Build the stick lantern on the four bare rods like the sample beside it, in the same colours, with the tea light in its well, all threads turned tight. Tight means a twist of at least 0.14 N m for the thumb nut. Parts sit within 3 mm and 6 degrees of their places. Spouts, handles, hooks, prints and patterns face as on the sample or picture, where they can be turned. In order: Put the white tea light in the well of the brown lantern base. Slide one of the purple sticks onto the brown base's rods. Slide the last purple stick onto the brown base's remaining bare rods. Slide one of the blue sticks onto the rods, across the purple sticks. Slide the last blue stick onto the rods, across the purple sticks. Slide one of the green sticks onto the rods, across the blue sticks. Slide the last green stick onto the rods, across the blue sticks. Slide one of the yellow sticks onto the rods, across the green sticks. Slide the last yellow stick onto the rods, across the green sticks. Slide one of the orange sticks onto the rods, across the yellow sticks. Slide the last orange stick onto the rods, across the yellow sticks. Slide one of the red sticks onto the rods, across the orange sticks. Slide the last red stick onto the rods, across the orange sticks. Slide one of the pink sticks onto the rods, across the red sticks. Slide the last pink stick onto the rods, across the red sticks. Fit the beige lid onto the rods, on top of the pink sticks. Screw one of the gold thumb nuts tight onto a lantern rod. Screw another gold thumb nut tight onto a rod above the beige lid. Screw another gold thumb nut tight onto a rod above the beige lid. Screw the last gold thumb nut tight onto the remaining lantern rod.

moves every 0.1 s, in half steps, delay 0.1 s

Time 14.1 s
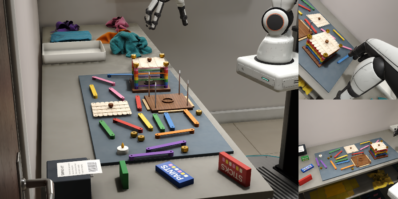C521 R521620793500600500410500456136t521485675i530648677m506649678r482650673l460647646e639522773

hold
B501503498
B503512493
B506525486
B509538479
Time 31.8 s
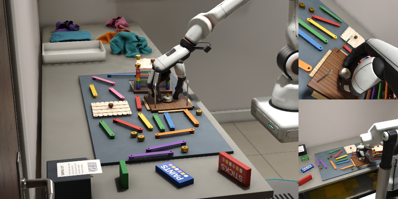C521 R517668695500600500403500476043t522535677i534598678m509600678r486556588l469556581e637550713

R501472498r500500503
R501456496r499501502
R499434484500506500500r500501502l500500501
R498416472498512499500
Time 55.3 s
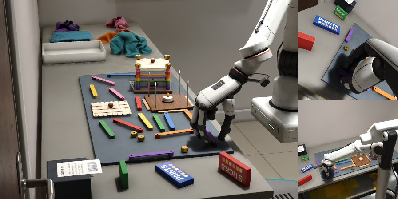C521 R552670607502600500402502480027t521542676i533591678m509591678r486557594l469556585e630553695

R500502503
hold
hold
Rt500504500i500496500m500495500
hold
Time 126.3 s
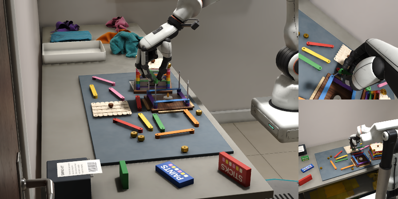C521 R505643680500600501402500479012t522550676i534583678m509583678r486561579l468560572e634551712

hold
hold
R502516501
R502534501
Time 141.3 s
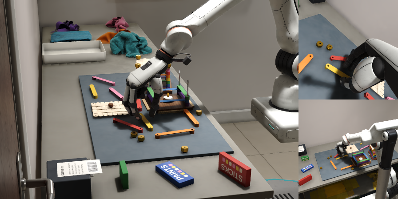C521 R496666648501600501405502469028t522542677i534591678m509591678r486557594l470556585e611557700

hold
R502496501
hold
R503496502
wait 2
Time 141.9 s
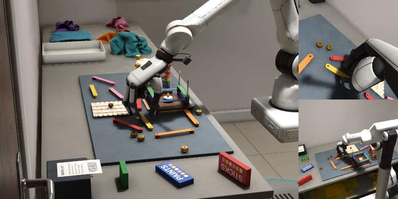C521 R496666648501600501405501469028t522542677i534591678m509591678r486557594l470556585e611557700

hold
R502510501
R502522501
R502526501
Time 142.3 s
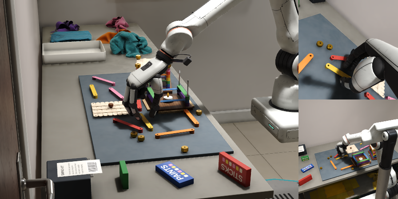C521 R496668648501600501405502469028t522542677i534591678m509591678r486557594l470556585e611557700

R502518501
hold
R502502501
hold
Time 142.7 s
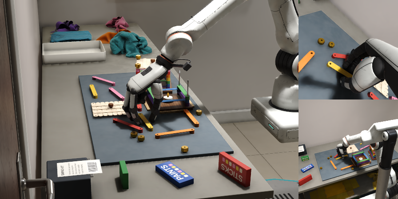C521 R496671648501600501405501469028t522542677i534590678m509591678r486557594l470556585e609558700

hold
Rt500504500i500497500m500497500
Rt500506500i500494500m500495500
Rm500495500
Rt499505500i500493500m500494500
Rt499505500i500493500m500495500
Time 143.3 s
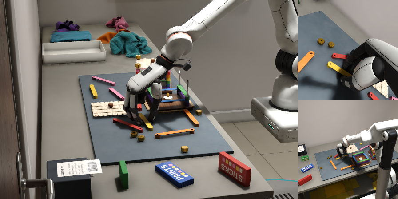C521 R496671648501600501405501469019t522547677i534587679m509587678r486557594l470556585e609558700

Rt500505500i500492499m500494500
Rt500501500i499496499m499499500
Rt501506498i499496498m499498498r500500499l500500499
Rt501510497i498495498m499497498r500500496l500500497
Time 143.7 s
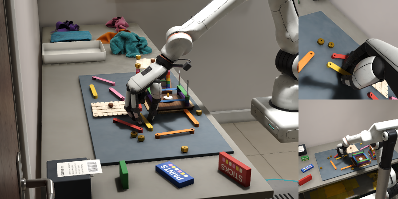C521 R496671648501600501405501469013t521548678i535582679m509583679r486557594l470556585e609558700

Rt501513496i499494498m500495498l501500496
Rt501511496m500495498r500500496l501501496
R502496504t501511497r500500496l501501496
R502492504t501510497r500500496
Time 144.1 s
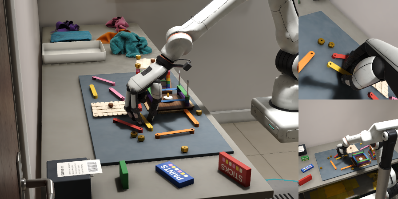C521 R496671648501600501405501469012t521550677i534583679m509583678r486557590l470556581e609558700

R502486501r500501496l500501497
R500482500r500501496l500501497
R502486501
Rr499501496l500501497
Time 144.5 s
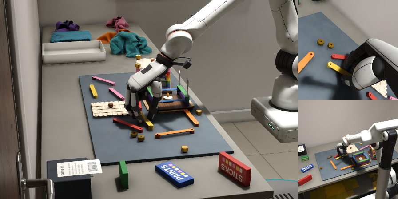C521 R496669648501600501405501469012t521549677i534582679m509583678r486557585l470558577e610557700

hold
hold
R502488504498498499500r500502498l500501498
R503476510498496499500
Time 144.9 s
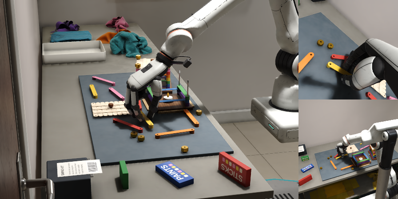C521 R496669648501600501405502469012t521549677i534582679m509583678r486558581l469559574e610557700

R504464518500490500500
R508458526500484500500r499502499
R509454531500480500500
R510452537498476499500
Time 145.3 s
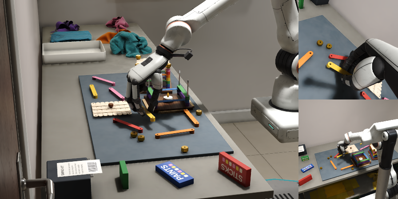C521 R497662651501600501408502462012t521549677i534582679m509583678r486560580l469560572e613556703

R512448541498472499500
R514444545498470499500
R516438549498468499500
R516436556498464499500
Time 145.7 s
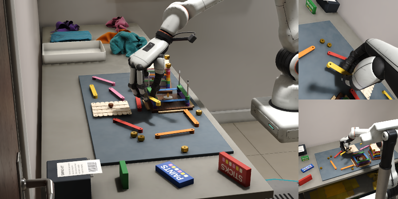C521 R500651659501600501417501444012t521549677i534582679m509583678r485561579l469560572e619554708

R518442560498460499500
R518452563500458497500
R518470567500456497500
R520484571500454497500
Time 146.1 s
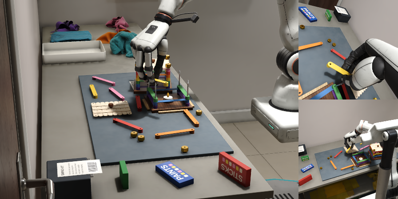C521 R503639672500600500437500423012t521549677i534582679m509583678r485561579l469560572e621553711

R522496575500450497500
R524500579501448498500
R524502582502446497500
R523502584501446496500
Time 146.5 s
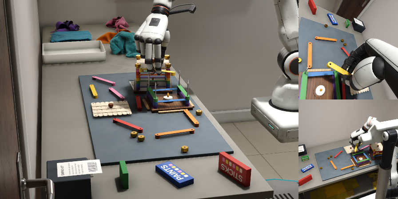C521 R508637687498600500468499405012t521549677i534582679m509583678r485561579l469560572e616554715

R523502581501448496500
R522502575504450495500
R519502556504462495500
R511504535502478494500
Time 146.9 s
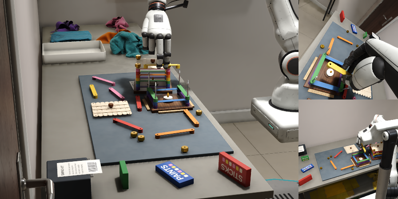C521 R512637704498600499507500400012t521549677i534582679m509583678r485561579l469560572e607557720

R507504518502490494500
R502502507502496497500
hold
hold
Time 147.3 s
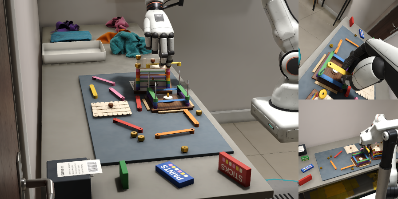C521 R514638708499600500518500402012t521549677i534582679m509583678r485561579l469560572e604559721

hold
hold
R504500501
hold
hold
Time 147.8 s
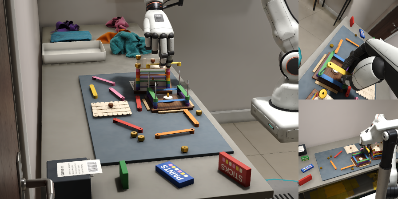C521 R514638708500600500518500402012t521549677i534582679m509583678r485561579l469560572e604559721

hold
R504510508504500501500
R505520514507498500500
R504518508504498501500
R502512501
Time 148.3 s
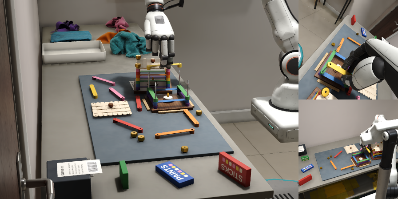C521 R514640710500600503518503402012t521549677i534582679m509583678r485561579l469560572e604559721

R502506497
R502506497
R502504497
R502506497
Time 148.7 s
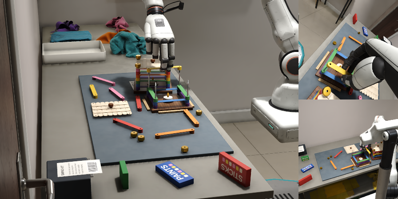C521 R514643710500600503519503402012t521549677i534582679m509583678r485561579l469560572e604559721

R504506498
R503506500
R502504501
hold
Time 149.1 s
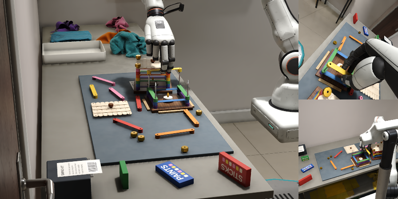C521 R515644709500600503519503402012t521549677i534582679m509583678r485561579l469560572e604559721

hold
hold
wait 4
R501510498
R501526498
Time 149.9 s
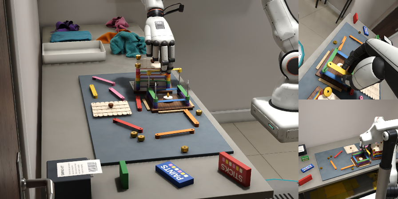C521 R514645709499600503519503402012t521549677i534582679m509583678r485561579l469560572e603559721

R502544501
R502552501
R503546500
R503532500
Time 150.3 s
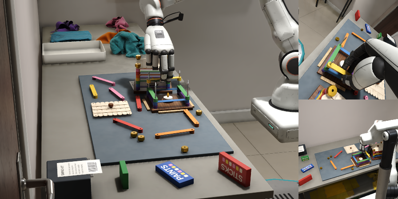C521 R514655709500600503519503402012t521549677i534582679m509583678r485561579l469560572e601560721

R503514500
R502504501
hold
hold
Rt501508498i499495499m500496499
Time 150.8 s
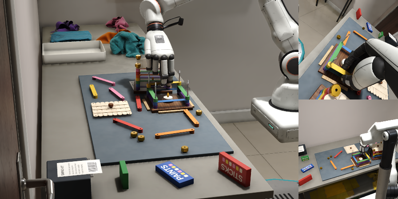C521 R514658709500600503519503402012t521549677i534582679m509583678r485561579l469560572e600561721

R502500501t500503499i500498499m500499499
Rt500499500i500501500m500501500
R503502500t500499500m500501500
R503500500t500498500i500502500m500502500
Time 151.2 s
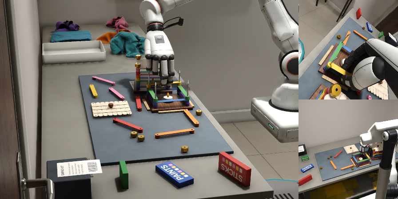C521 R514658710500600503519503402015t521548677i535583679m509584678r485561579l469560572e600561721

R503496500t500498500i500503500m500503500
R502494501t500495500i500507500m500506500r500499502l500499502
R500490500i499507500
R497478500500502500500r500497509l501497507
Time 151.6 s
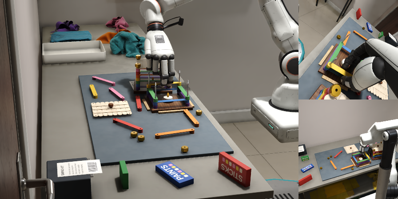C521 R514658709500600503519503402023t521544677i534588679m509589678r485560580l468559573e600561721

R493460500500506500500i500501500r500498506l502496506
R476436502500518500500l501498507
R455422504500530500500r500500503l501499505
R428432507499546502500l500501504
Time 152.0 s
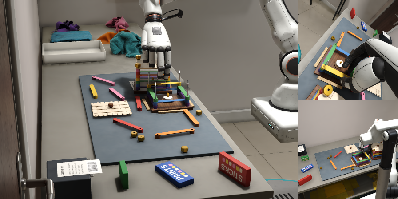C521 R510648710500600504510504401027t521542677i534591679m509591678r486558587l469555581e601560721

R408460507499558502500r500500503l501500503
R398494507499566502500r500500503
R394520507498568503500r500500503
R393538508499570504500r500500503
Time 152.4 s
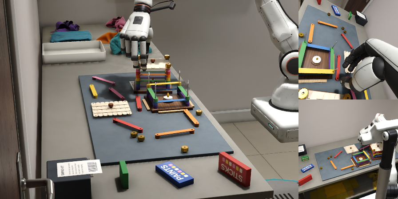C521 R491641711503600502467503406027t521542677i534591679m509591678r486558591l470555584e597563723

R394548509501568506500r500499502
R398552507501564506500
R403552508502562507500
R408550507502560507500
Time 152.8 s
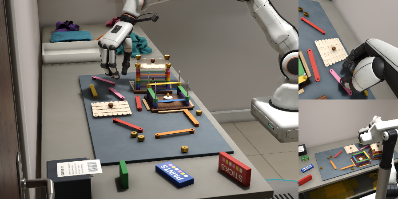C521 R468652713505600501426504433027t521542677i534591679m509591678r486557594l470555584e588569723

R416546506501554508500
R426544503502548507500
R439542502501540506500
R457534501501528506500
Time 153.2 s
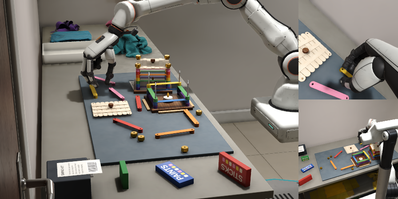C521 R451662715504600500406504466027t521542677i534591679m509591678r486557594l470555584e580576721

R474524501502516504500
R489512502
R497506500502502504500
hold
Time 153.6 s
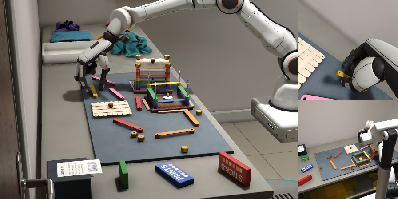C521 R445666715503600500403503476027t521542677i534591679m509591678r486557594l470555584e576580720

hold
R503510500
R503522500
R503526500
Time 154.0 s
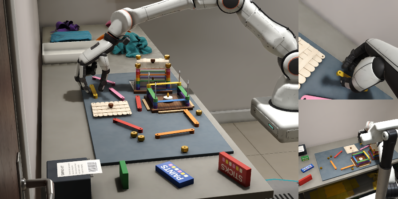C521 R445668715502600500403502476027t521542677i534591679m509591678r486557594l470555584e576579720

R502518501502500501500
R502508501
R503502500
hold
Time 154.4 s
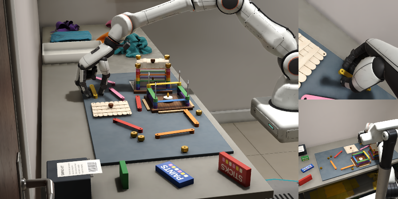C521 R445671715501600501403501476027t521542677i534591679m509591678r486557594l470555584e576580720

Ri499500499
Rt501504500i499495500m500497500
Rt501506500i500494500m500495500
Rm500495500
Rt500505500i500492499m500494500
Rt500505500i500492499m500494500
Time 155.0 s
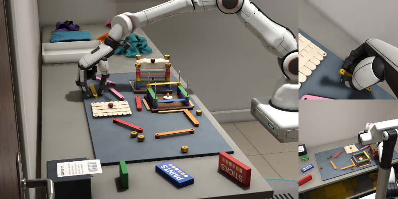C521 R445671715501600501403501476018t522547677i534587679m509586678r486557594l470555584e576580720

Rt500505500m500494500
Rt500503499i499498499m500499499
Rt501508497i499497498m500498498r500501497l500500498
Rt501511496i498496498m499496497r500500496l501500496
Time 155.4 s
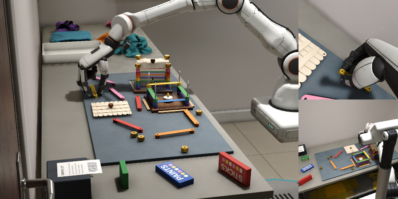C521 R445671715501600501403501476013t521548678i535583679m509583679r486557594l470555584e576580720

Ri499495498r500500496l501501496
Rt501510497i499494499r500500496l501501496
R502496501m500495498r500500496l501501496
R502492501r500501496
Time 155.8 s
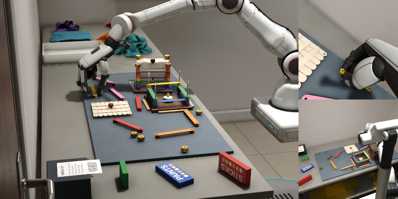C521 R445671715501600501403501476012t522550676i534583678m509583678r486557589l470556580e576580719

R502486501i499494498r500501496l500501497
R503480500r500501496l500501497
hold
R501494498r500501496l500501497
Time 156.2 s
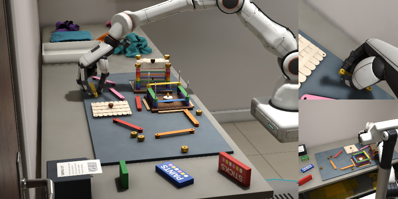C521 R445669715501600501403501476012t521549677i534583678m509583678r486558584l470557576e576579719

R500498500
hold
R503496500r499502499l500501499
R507488498500502500500
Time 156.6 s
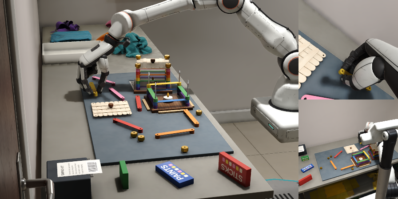C521 R445669715501600501403502476012t521549677i534583678m509583678r486558580l469558573e576579719

R512476494500508500500
R525460486500518500500
R539450481500526500500
R546440477502530501500
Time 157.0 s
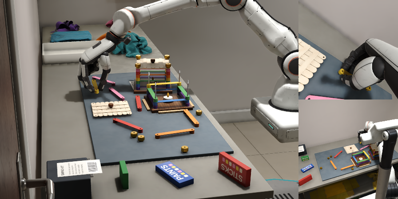C521 R448665713501600501402502483012t521549677i534583678m509583678r486560580l469559572e580575718

R550440472503534500500
R553440472503536500500
R556436471503538500500
R561432468501542498500
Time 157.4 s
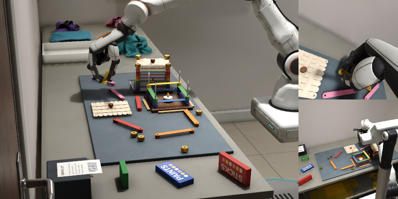C521 R458652708500600501400500507012t521549677i534583678m509583678r486560580l469559572e593565713

R567432462502546497500
R574446460502550497500
R578462458504556498500
R585480455504560498500
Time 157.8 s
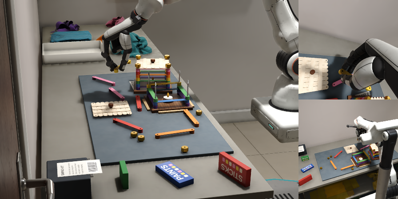C521 R472639700500600500408500540012t521549677i534583678m509583678r486560580l469559572e605558708

R590494452502562497500
R597502449502566497500
R597504449502568497500
R591504450502564497500
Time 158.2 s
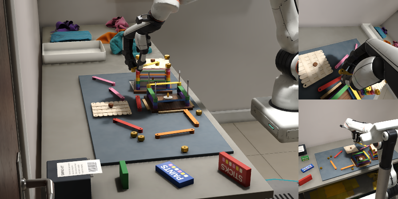C521 R490636689499600501437499577012t521549677i534583678m509583678r486560580l469559572e612556703

R583504454502560497500
R565504466501544496500
R543504479501528496500
R521504491499514494500
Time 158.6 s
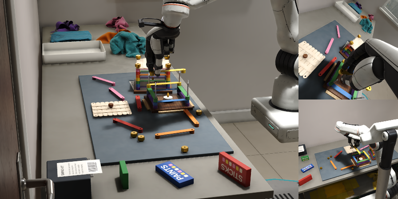C521 R507637680498600502474497596012t521549677i534583678m509583678r486560580l469559572e612557697

hold
hold
hold
hold
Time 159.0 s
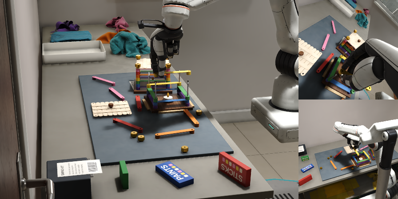C521 R509638678500600502480498598012t521549677i534583678m509583678r486560580l469559572e610558696

hold
R502498504
hold
hold
hold
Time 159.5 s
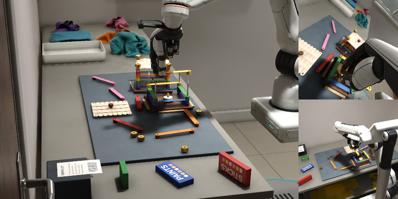C521 R510638679501600502480498598012t521549677i534583678m509583678r486560580l469559572e610558696

R502512494498502499500
R499522487497502498500
R499520492497500498500
R500510503
R502506507
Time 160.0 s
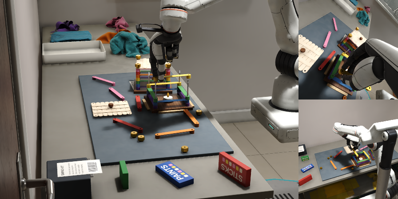C521 R509641676502600501480500598012t521549677i534583678m509583678r486560580l469559572e609559695

R501506506
R501504506
R501504506
R502506504
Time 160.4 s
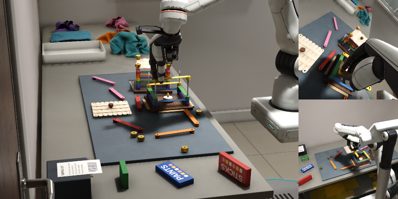C521 R509643677502600500480500598012t521549677i534583678m509583678r486560580l469559572e608559695

R502508501
hold
hold
hold
